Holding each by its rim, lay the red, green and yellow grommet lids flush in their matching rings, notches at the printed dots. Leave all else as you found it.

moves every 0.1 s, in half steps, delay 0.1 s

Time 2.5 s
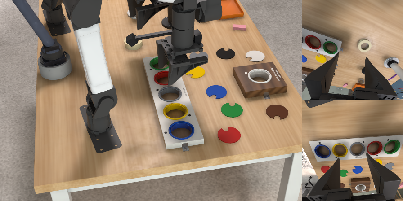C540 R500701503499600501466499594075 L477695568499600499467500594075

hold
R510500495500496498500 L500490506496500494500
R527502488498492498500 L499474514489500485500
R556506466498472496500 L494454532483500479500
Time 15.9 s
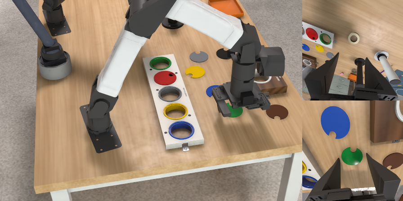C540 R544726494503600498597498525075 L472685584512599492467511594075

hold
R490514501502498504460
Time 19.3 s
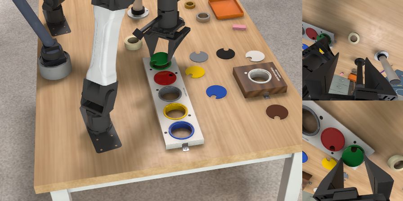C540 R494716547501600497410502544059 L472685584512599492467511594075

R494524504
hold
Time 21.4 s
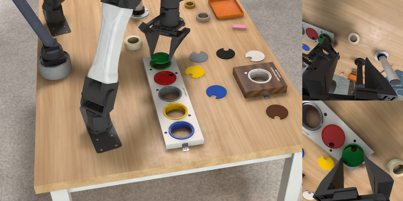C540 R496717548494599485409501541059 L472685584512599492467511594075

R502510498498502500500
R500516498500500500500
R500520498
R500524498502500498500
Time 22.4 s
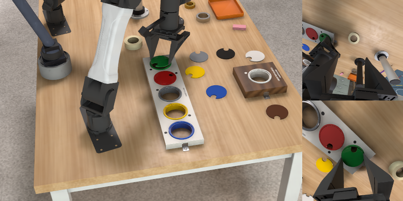C540 R495720547494599485409501541059 L472685584512599492467511594075

R495512486496500502500
R493512482494500504500
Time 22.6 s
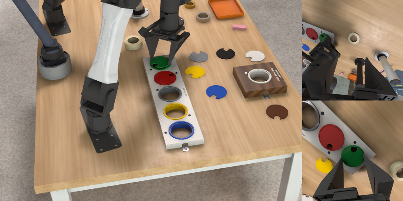C540 R495720547494599485409501541059 L471685584512599492467511594075

hold
hold
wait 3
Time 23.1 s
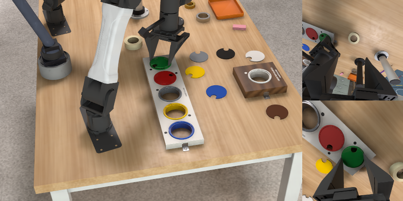C540 R495720547494599485409501541059 L471685584512599492467511594075

R500500500500500500500
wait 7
R500500500500500500516
hold
hold
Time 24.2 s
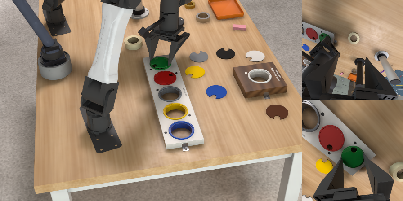C540 R495720547494599485409501541072 L471685584512599492467511594075

hold
hold
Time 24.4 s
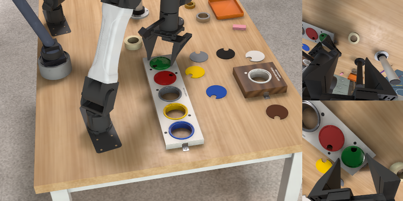C540 R495720547494599484409501541075 L471685584512599492467511594075

hold
R504488502
R506478504504500496500
R504478498508500497500
R503480488512500495460
R501480480523500491460
R502482472529498488460
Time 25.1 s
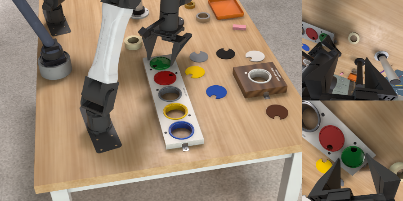C540 R495719547495599486409501541055 L471685584512599492467511594075

R502488474531498486460
R505494486531498486474
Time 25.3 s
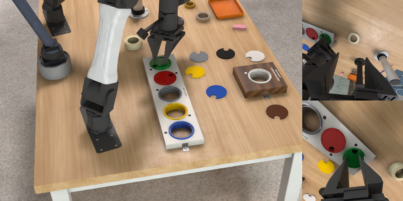C540 R494718542497600491409501542003 L471685584512599492467511594075

R508498499
R508502507521498491500
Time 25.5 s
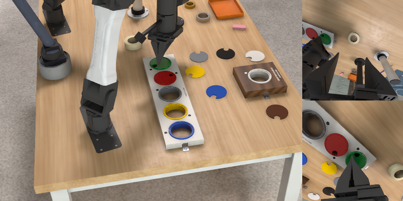C540 R494717541499600495409501541000 L471685584512599492467511594075

hold
hold
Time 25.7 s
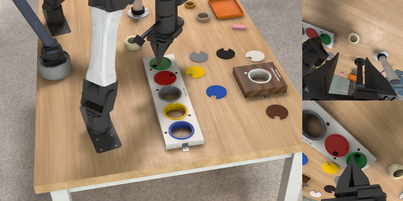C540 R494718541501600499409501541000 L471685584512599492467511594075

hold
hold
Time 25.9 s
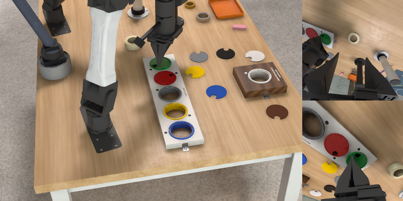C540 R495718542501600499409501541000 L471685584512599492467511594075

hold
hold
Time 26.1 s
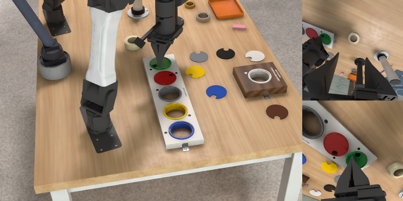C540 R495718542502600500409501541000 L471685584512599492467511594075

R500502502504504498500
R500510502502508498500
R500512504502510498500
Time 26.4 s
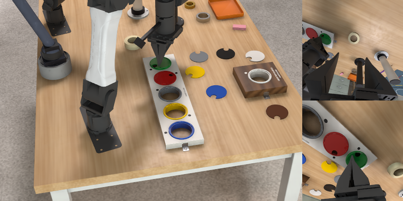C540 R495719542502600500409502541000 L471685584512599492467511594075

R502512506
hold
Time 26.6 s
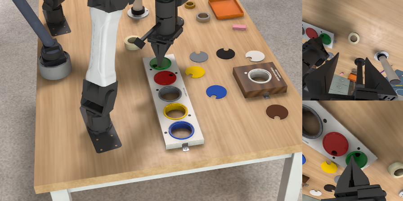C540 R495719543502600501410502543000 L471685584512599492467511594075

R500510502
hold
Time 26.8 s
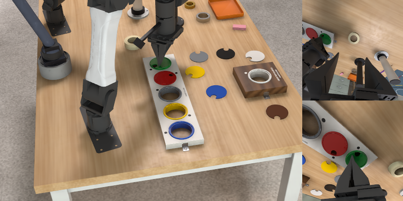C540 R495719543503600501410502544000 L471685584512599492467511594075

R498510498
R498510498500504500500
hold
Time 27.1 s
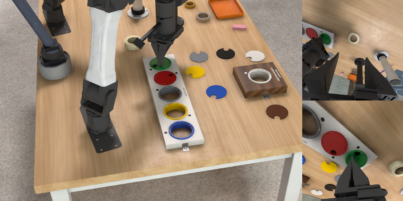C540 R495719543503600501410502544000 L471685584512599492467511594075

hold
hold
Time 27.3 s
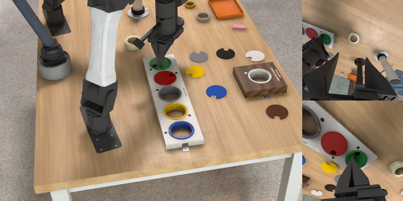C540 R495719543503600501410502544000 L471685584512599492467511594075

hold
hold
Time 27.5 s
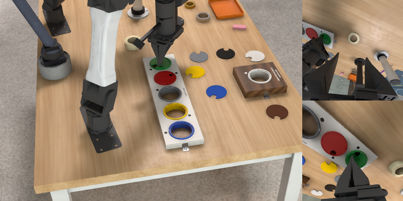C540 R495719543503600502410502544000 L471685584512599492467511594075

R500508500
R507506512506502496500
R514504527512502495500
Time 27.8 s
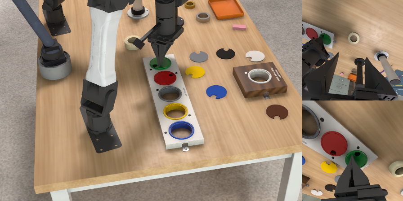C540 R495719543503600502410502544000 L471685584512599492467511594075

R516504529514502493500
hold
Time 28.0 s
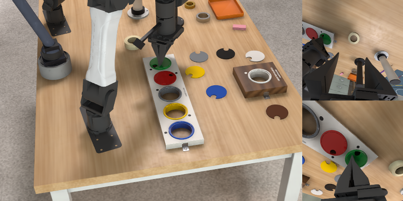C540 R496720545504600504410502545000 L471685584512599492467511594075

hold
R505502514
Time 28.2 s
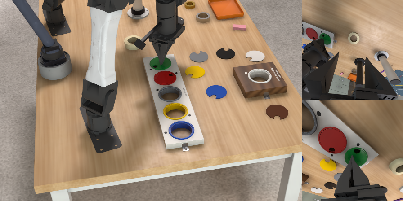C540 R497720546506600506411502545000 L471685584512599492467511594075

hold
R496498506500498502500
